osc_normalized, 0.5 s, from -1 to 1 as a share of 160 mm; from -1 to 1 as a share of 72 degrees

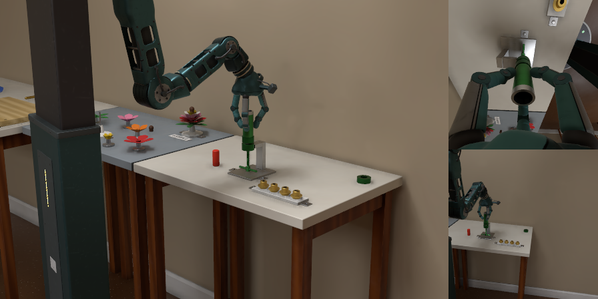R 451 23 158, 0 0 -100, -98 21 0, 29, tips 0 -24 153, 20 11 153, -19 11 153. Base. Camera -654 -1651 663, 50 82 -28, 85 -52 -1

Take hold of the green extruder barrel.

[0.000, -0.003, -0.001, -0.001, 0.001, -0.547, 0.86, 0.000, 0.089, -0.039, -0.103, -0.059, -0.062, 0.098, -0.059, -0.059, 0.000, 0.000, 0.000]
